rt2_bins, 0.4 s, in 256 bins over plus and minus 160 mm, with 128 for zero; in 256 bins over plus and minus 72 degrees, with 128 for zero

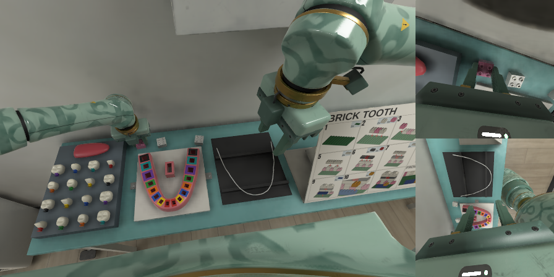R 300 -168 303, 0 0 -100, -98 -21 0, 48. L 517 181 22, 13 1 -99, 8 -100 0, 30. Base. Head -9 57. Camera 115 -11 622, 53 -8 -84, -15 -99 0

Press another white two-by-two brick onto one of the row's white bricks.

0 135 162 104 128 128 130 143 114 127 168 128 128 128 255 128 128 128 128 128
